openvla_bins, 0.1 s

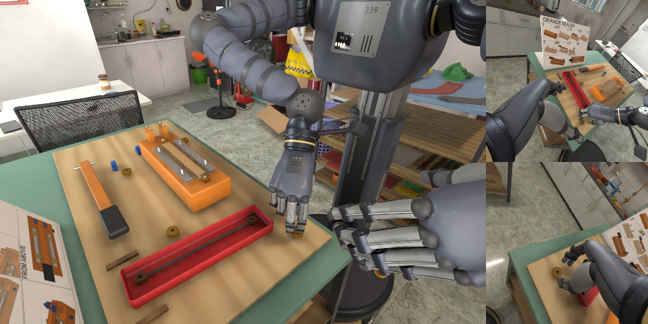R 110 113 525, 3 84 54, -31 52 -79, 32, tips 15 23 124, 24 70 126, 7 71 125, -10 40 66, -21 39 60. L 153 38 277, -17 5 98, 92 -36 18, 96, tips 15 12 123, 21 -106 124, 4 -106 125, -13 -107 122, -28 -104 102. Base. Camera 441, -3 -84 -54

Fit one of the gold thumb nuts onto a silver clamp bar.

128 128 128 128 127 128 86 128 128 128 128 128 128 128 128 128 128 128 128 128 128 128 128 128 128 128 128 128 255 128 128 128 128 128 128 128 128 128 128 128 128 128 128 128 128 128 128
